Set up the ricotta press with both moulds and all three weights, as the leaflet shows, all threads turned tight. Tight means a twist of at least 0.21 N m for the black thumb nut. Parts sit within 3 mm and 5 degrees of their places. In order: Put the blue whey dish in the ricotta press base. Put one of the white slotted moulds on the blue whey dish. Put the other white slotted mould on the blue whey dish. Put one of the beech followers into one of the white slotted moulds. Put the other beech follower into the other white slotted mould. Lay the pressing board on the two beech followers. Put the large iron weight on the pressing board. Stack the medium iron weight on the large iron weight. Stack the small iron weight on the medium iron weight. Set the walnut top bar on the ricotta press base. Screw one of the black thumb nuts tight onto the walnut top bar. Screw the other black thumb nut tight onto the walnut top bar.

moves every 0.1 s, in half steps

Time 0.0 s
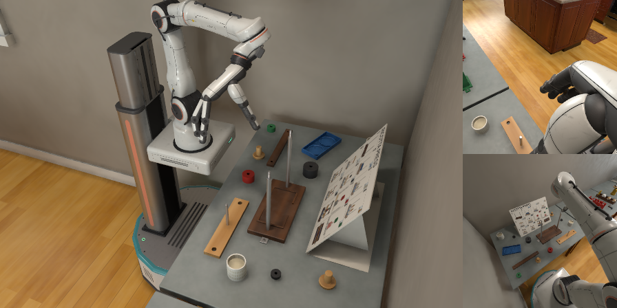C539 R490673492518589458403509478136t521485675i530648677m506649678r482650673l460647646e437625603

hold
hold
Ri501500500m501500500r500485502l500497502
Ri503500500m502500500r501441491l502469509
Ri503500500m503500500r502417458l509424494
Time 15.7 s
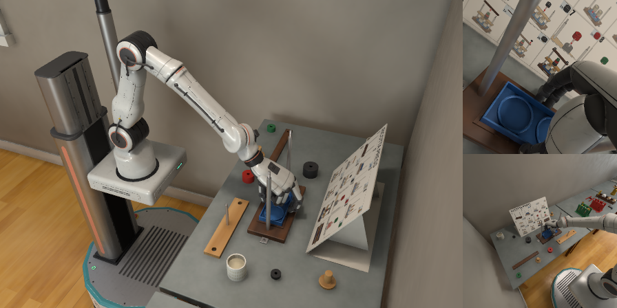C539 R529753496500600500592500461074t522519677i534615678m509615678r486561579l469559572e420629540

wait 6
R498498501
hold
hold
hold
Rt501509499i500495500m500495499
Rt501500500i500499500m500499500
Rt500499500i500501500m500501500
Rt500499500i500502500m500502500
Rt500499500i500503500m500503500
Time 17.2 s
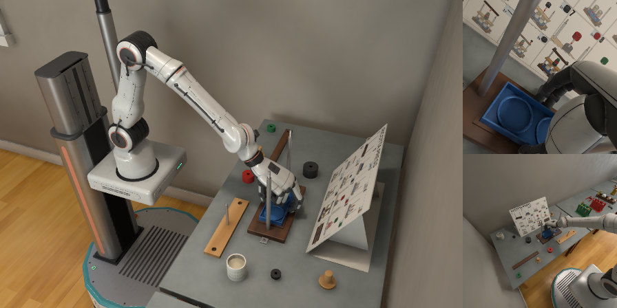C539 R529753496500600500592500461078t522517677i534616678m509616678r486561579l469559572e420629540

Rt500498500i500503500m500503500
Rt500497500
Rr500499502l501498503
Rt499499500r500499505l500499505
Rr500496507l501496506
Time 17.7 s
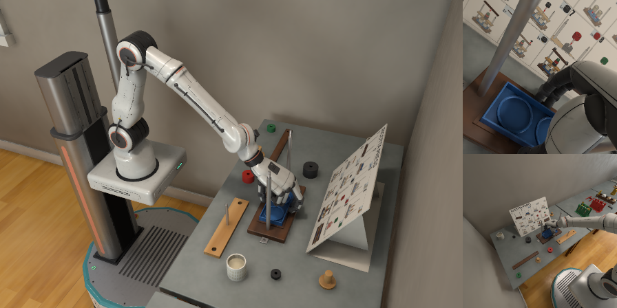C539 R529753496500600500592500461084t522514677i534619678m509619678r486560582l469558575e420629540

Rr500498508l501498507
Rr500500506l500500505
Rr500501505l500501504
R497490499t500495500i500505500m500505500r500500503
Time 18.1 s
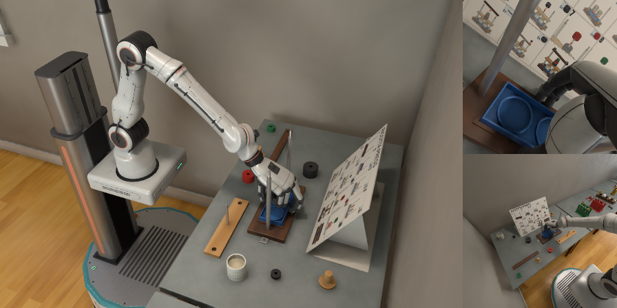C539 R529753496500600500592500461084t521514677i534619678m509619678r486558591l469556582e420629540

R497472499r500499502l501500502
R512452501t500504500i500495500m500495500r500499502l501499502
R534436505504502498500t500505500m500495500
R558436509507504496500i500496500m500495500
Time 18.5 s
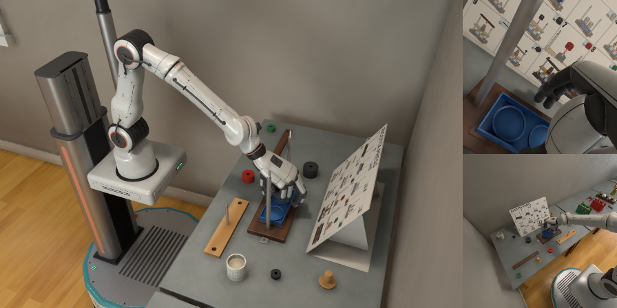C539 R532744496501600501592500460082t521514677i534617678m509618678r486557593l470555585e418628541

R578440512508504494500t500504500i500496500m500495500
R590452519508506494500
R590458524510506493500t500504500
R587462535512506492500t500501500
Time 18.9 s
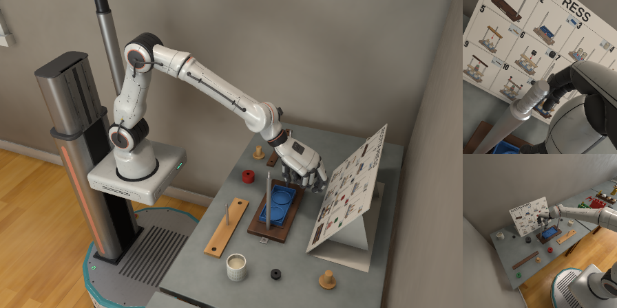C539 R552732501504600508590499457074t521518677i534613678m509613678r486557594l470555585e427631539

R581462545511506490500t500506500i500497500m500497499r500500498l500501498
R573464560511506490500t500500499i500499500m500499500r499500500l500501500
R564466573511506490500t500501500i500501500m500501500r500500501
R554472580512506492500t500498500i500501500l501500501
